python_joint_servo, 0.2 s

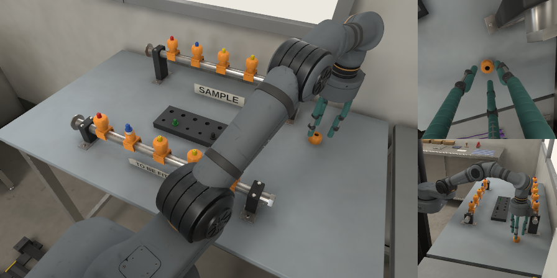R joints 14 7 52 48 -28 94 20, 674 -213 54, 4 -1 -100, 93 35 3, 51. Torso joints 675. Base. Camera 2 -161 600, 64 30 -71, 43 -90 1
arm.servo_j([0.249, 0.115, 0.905, 0.830, -0.487, 1.640, 0.352])
arm.gripper.move(0.051)
torso.move(0.675)
base.move(0.000, 0.000, 0.000)

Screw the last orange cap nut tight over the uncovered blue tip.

arm.servo_j([0.229, 0.135, 0.912, 0.892, -0.450, 1.549, 0.387])
